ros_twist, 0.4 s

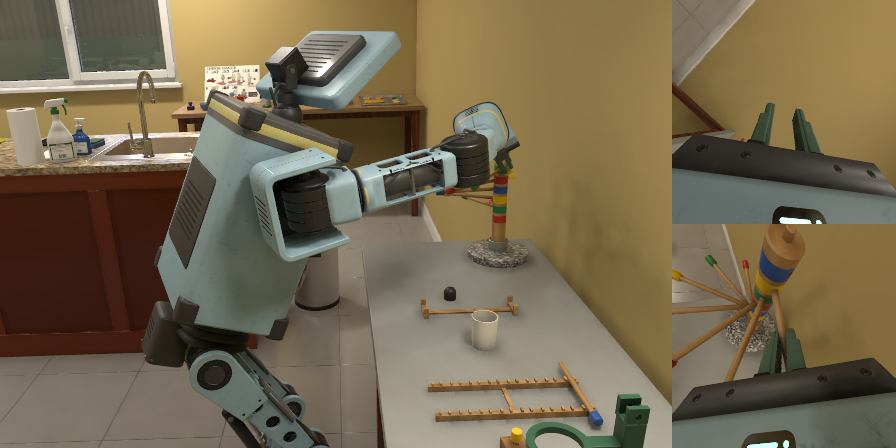R 725 6 306, 64 27 -72, 75 -44 50, 9. L 364 782 265, 92 5 -38, 33 38 86, 27. Base. Camera -313 -1271 732, 36 87 -34, 92 -39 -3

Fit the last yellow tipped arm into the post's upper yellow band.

right_twist: {linear: {x: 0.026, y: 0.042, z: 0.003}, angular: {x: -0.02, y: 0.00, z: 0.00}}
right_gripper: {position: 0.000}
left_twist: {linear: {x: 0.000, y: 0.000, z: 0.000}, angular: {x: 0.00, y: 0.00, z: 0.00}}
left_gripper: {position: 0.027}
cmd_vel: {linear: {x: 0.000, y: 0.000}, angular: {z: 0.000}}
